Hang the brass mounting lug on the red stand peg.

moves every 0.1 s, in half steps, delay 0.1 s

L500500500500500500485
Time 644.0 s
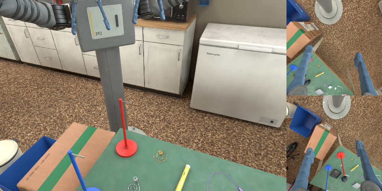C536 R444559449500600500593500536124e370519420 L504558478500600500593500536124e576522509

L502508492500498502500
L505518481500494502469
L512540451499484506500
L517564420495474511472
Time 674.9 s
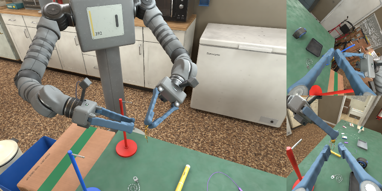C536 R489603355595530488500463407023e373602424 L501601353448525418428436526000e546608486

hold
hold
hold
hold
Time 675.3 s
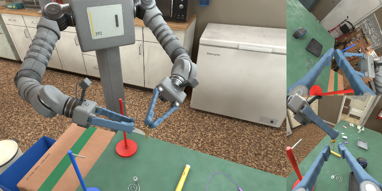C536 R489603355595530488500463407023e373602424 L501601353448525418428436526000e546608486

hold
hold
hold
hold
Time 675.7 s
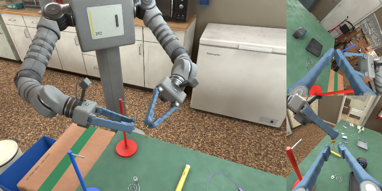C536 R489603355595530488500463407023e373602424 L501601353448525418428436526000e546608486

hold
hold
hold
hold
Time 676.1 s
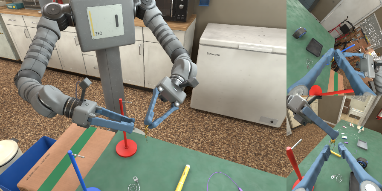C536 R489603355595530488500463407023e373602424 L501601353448525418428436526000e546608486

hold
hold
hold
hold
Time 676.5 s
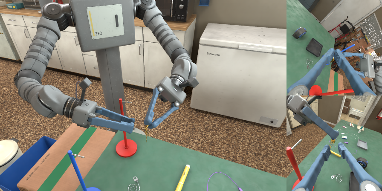C536 R489603355595530488500463407023e373602424 L501601353448525418428436526000e546608486

hold
hold
hold
hold
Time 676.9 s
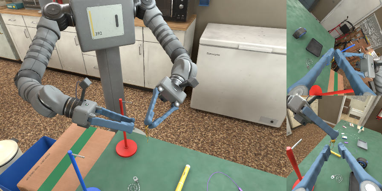C536 R489603355595530488500463407023e373602424 L501601353448525418428436526000e546608486

hold
hold
hold
hold
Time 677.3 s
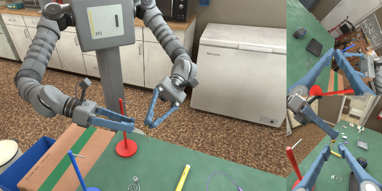C536 R489603355595530488500463407023e373602424 L501601353448525418428436526000e546608486

hold
hold
hold
hold
